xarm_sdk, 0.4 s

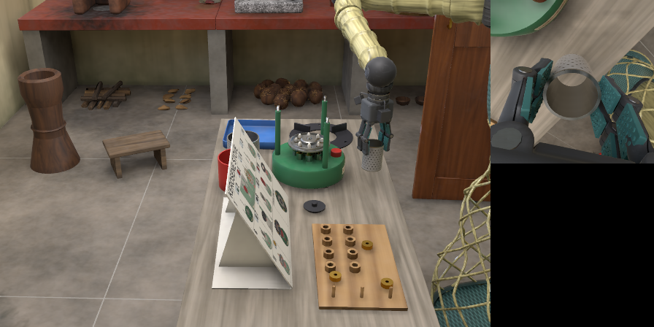R 488 -135 131, 1 0 -100, -99 -17 -1, 58. Camera 1159 1412 943, -16 -87 -47, -98 19 -2
arm.set_servo_cartesian([487.7, -135.1, 131.1, -179.7, -0.1, -80.2])
arm.set_gripper_position(437)

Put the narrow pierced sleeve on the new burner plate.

arm.set_servo_cartesian([523.1, -189.0, 204.1, -180.0, -0.2, -80.2])
arm.set_gripper_position(363)
